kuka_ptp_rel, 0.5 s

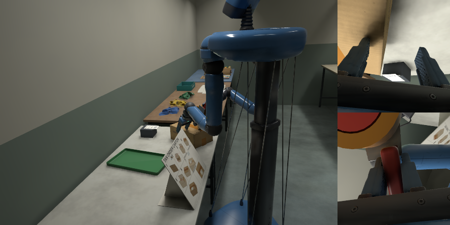R joints -3 -15 129 69 -87 -91, 352 9 323, 14 94 -31, -90 -2 -45, 26. L joints -16 -5 110 -6 -77 16, 490 124 140, 48 -3 -88, 0 100 -3, 74. Torso joints 749. Base. Camera -904 1242 850, 77 -56 -30, -60 -80 -7

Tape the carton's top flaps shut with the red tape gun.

R: PTP_REL {A1 -1.54, A2 -17.47, A3 6.70, A4 1.38, A5 9.49, A6 -20.94}
R: GRIP(12.5)
L: PTP_REL {A1 -0.02, A2 -0.07, A3 0.07, A4 -0.02, A5 0.03, A6 0.02}
L: GRIP(74.6)
